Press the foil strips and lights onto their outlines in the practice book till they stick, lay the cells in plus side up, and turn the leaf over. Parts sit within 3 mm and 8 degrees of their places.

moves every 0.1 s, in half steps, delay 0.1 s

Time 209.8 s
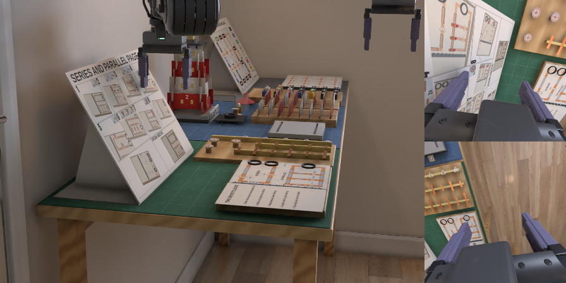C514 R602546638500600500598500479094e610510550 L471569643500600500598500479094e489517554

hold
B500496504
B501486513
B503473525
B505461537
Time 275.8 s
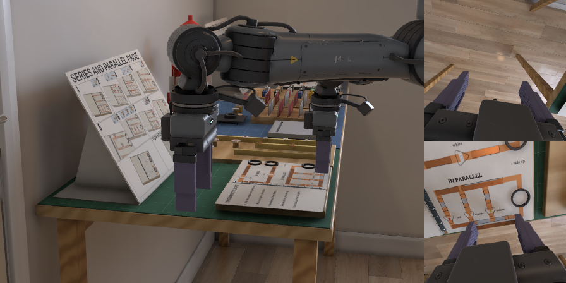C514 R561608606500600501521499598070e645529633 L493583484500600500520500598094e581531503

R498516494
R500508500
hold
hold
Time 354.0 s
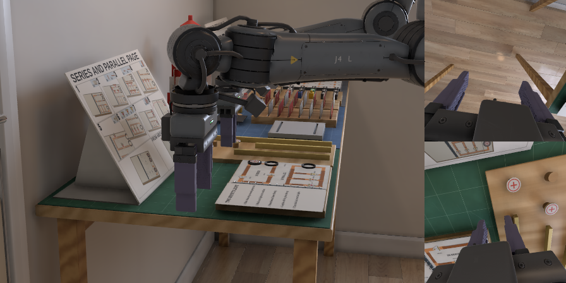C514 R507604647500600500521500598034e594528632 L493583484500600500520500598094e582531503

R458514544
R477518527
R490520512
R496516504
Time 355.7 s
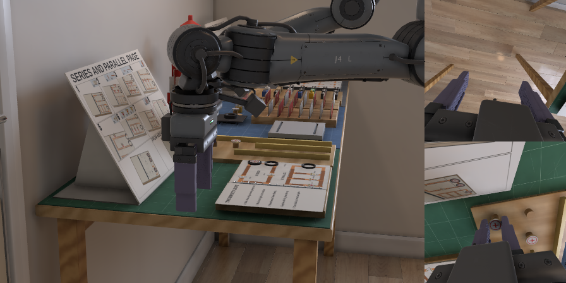C514 R497607658500600500521500598024e580521638 L493583484500600500520500598094e581531503

R548488458
R566492445
R577498437500500500500
R575500435
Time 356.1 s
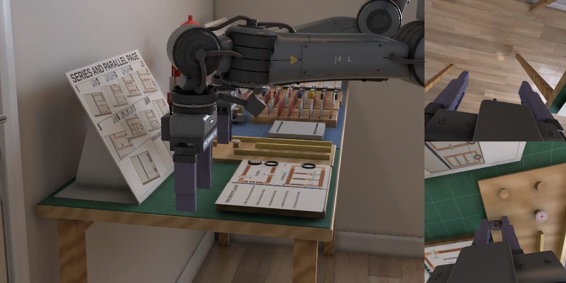C514 R509604648500600500521500598024e593528633 L493583484500600500520500598094e581531503

R575502435
R573506437
R570512441
R562514446
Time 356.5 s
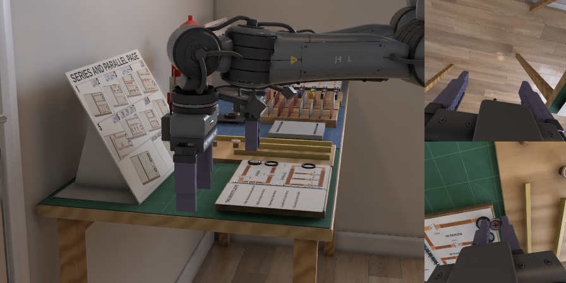C514 R525605634500600500521500598024e612532628 L493583484500600500520500598094e581531503

R546516460
R527520475
R510520490
R504516498
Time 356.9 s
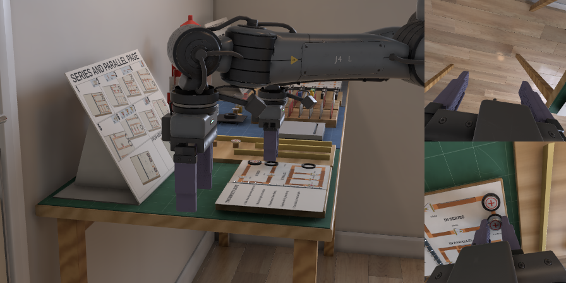C514 R534609626500600500521500598024e622533626 L493583484500600500520500598094e581531503

R500508500
hold
hold
R500500500500500500510
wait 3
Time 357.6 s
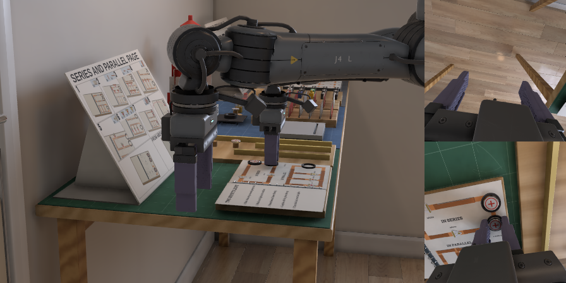C514 R534610626500600500521500598024e622533626 L493583484500600500520500598094e581531503

hold
hold
R500498500
R500492500
R498484502
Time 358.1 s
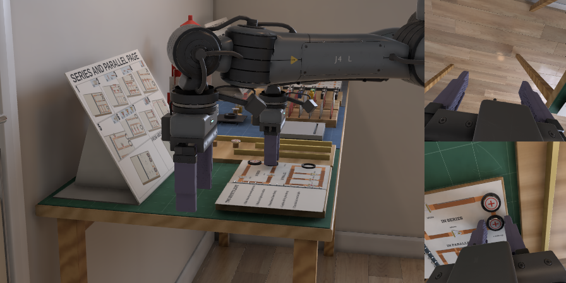C514 R534610626500600500521500598034e622533626 L493583484500600500520500598094e581531503

R493480516
R487480533
R474482559
R463486579
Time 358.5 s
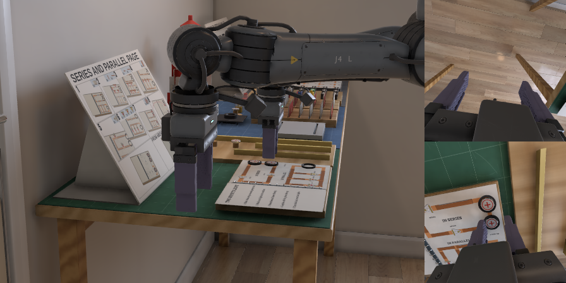C514 R533606630500600500521500598034e622533627 L493583484500600500520500598094e581531503

R460492589
R462496591
R462498591
R460500591
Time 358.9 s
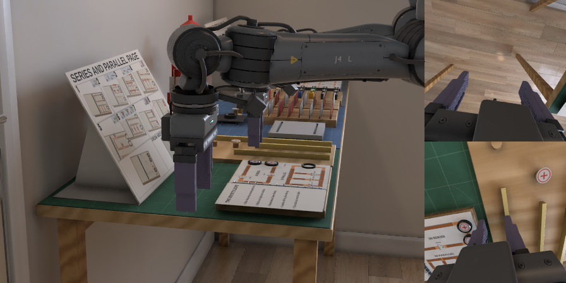C514 R525604648500600500521500598034e612532630 L493583484500600500520500598094e581531503

R463504585
R467506577
R478512555
R487518533
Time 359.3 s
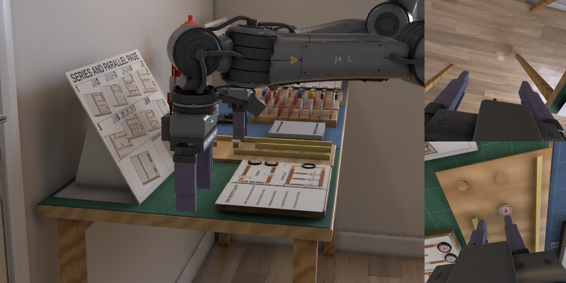C514 R517605667500600500521500598034e599529637 L493583484500600500520500598094e582531503

R495520514
R498516504
R500510500
hold
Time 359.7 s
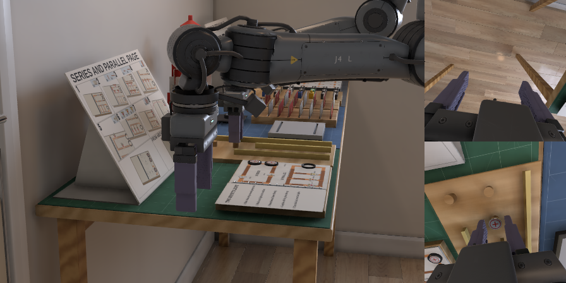C514 R515609672500600500521500598034e595527640 L493583484500600500520500598094e582531503

hold
R500500500500500500488
hold
hold
hold
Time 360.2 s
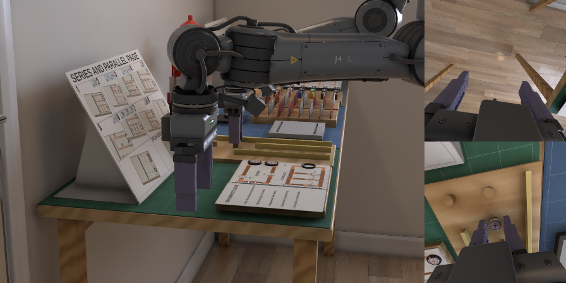C514 R515609672500600500521500598025e595527640 L493583484500600500520500598094e581531503

hold
R500492498
R502482496
R511480486
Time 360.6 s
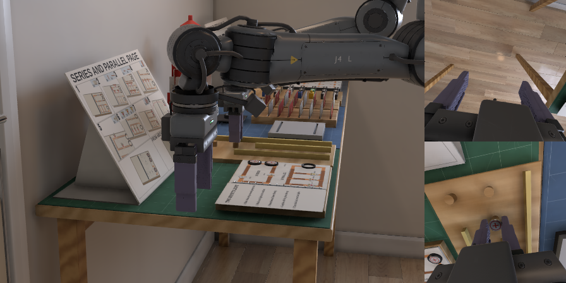C514 R515608672500600500521500598024e595528640 L493583484500600500520500598094e581531503

R523482471
R542488448
R559492428
R567496419
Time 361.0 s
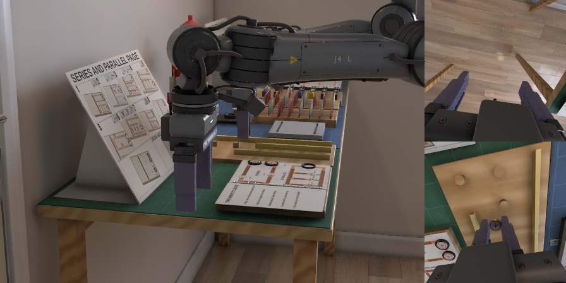C514 R522604663500600500521500598024e603530635 L493583484500600500520500598094e581531503

R567498419
R565500419
R565502419
R567506419
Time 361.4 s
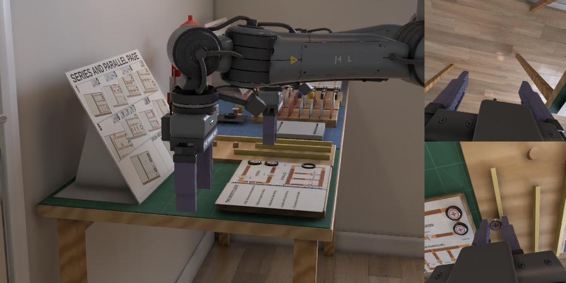C514 R536604645500600500521500598024e622533628 L493583484500600500520500598094e581531503

R565508421
R561510424
R555512432
R540516450
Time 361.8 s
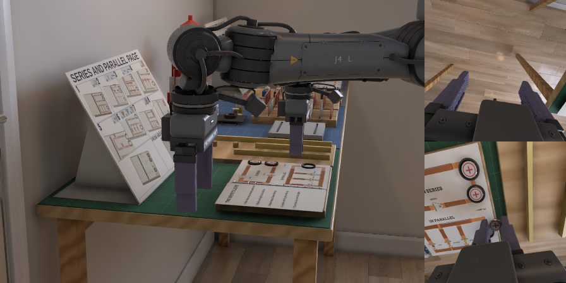C514 R551606627500600500521500598024e638531627 L493583484500600500520500598094e581531503

R525518471
R511518486
R502516496
hold
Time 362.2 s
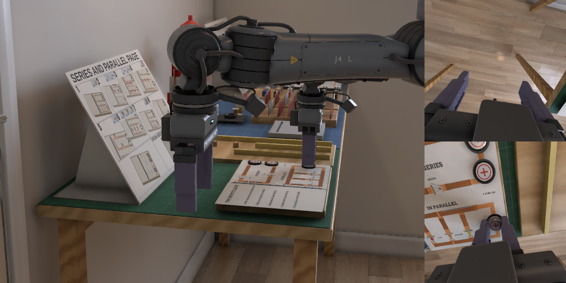C514 R556610621500600500521500598024e643530628 L493583484500600500520500598094e581531503

hold
hold
R500500500500500500510
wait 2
R502500502
hold
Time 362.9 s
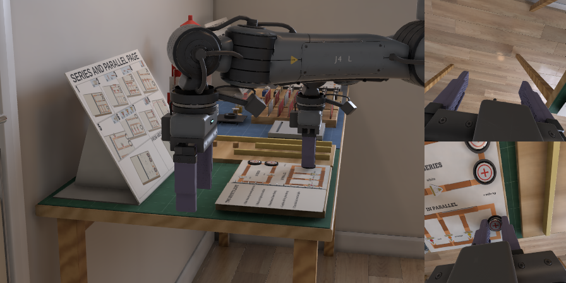C514 R555610621500600500521500598024e642530627 L493583484500600500520500598094e581531503

hold
R500498500
R500488500
R500476498500498500500
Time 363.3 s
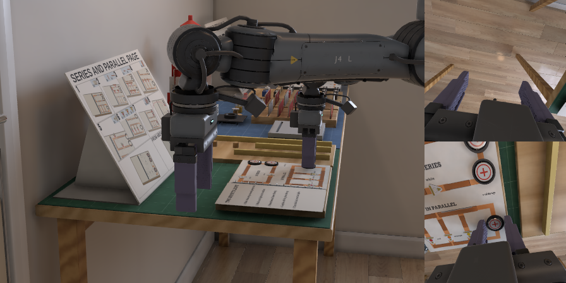C514 R555610622500600500521500598034e642530627 L493583484500600500520500598094e581531503

R499462486504488500500
R501454470508476498500
R500458446512456500500
R501468424516438503500
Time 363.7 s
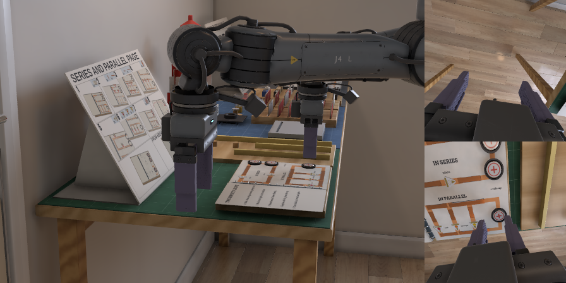C514 R556602618500600503512497599034e643530634 L493583484500600500520500598094e581531503

R501476416520430503500
R501482416520428505500
R499486414518430509500
R499490412516430511500
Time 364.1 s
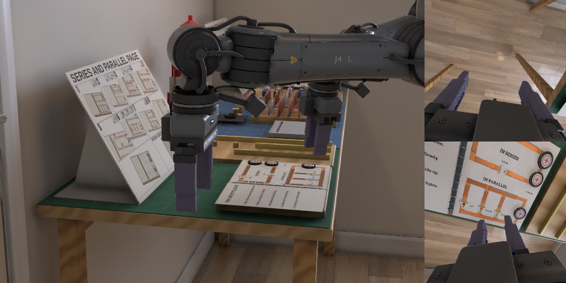C514 R556596601492598516462482591034e627529652 L493583484500600500520500598094e581531503

R498496410516428513500
R496500406513428515500
R496504406511430514500
R496508404509430516500
